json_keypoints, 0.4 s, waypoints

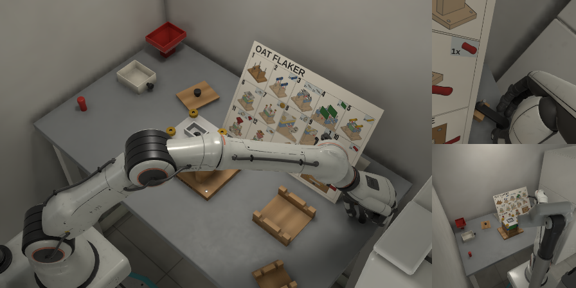R 690 -505 878, 0 0 -100, 66 -75 0, 35, tips 22 38 176, 33 94 178, 9 95 178, -14 57 94, -30 56 85. Base. Camera -110 -724 2101, 45 43 -78, 67 -74 -2
{"arm": {"points": [689.2, -504.2, 997.8, 671.6, -484.0, 877.7, 707.9, -525.1, 877.9], "thumb": [21.5, 38.2, 176.4], "index": [33.5, 94.2, 177.8], "middle": [9.1, 94.6, 177.7], "ring": [-14.0, 57.0, 93.9], "little": [-29.9, 55.6, 84.5]}, "base": [0.0, 0.0, 0.000]}

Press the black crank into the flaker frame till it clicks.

{"arm": {"points": [689.1, -504.2, 998.0, 675.1, -488.1, 877.9, 704.1, -520.9, 878.1], "thumb": [21.6, 44.0, 176.4], "index": [33.5, 88.3, 177.8], "middle": [9.1, 87.4, 177.8], "ring": [-14.9, 57.0, 93.6], "little": [-29.9, 55.8, 84.1]}, "base": [0.0, -0.1, 0.000]}
